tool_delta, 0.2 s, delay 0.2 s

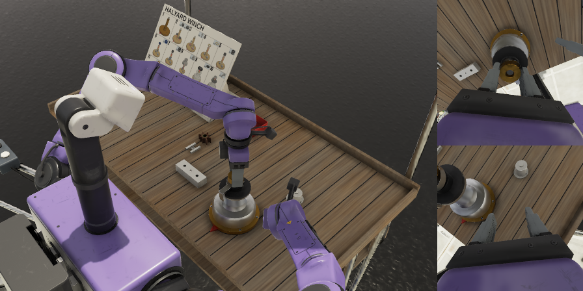R 170 965 795, 6 77 63, 99 0 -10, 63. L 56 907 901, 0 100 0, 8 0 -100, 43. Base. Camera 1070, 1 66 75, 100 -1 0

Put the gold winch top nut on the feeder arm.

R500500500 L500499500500500618490 B500500500
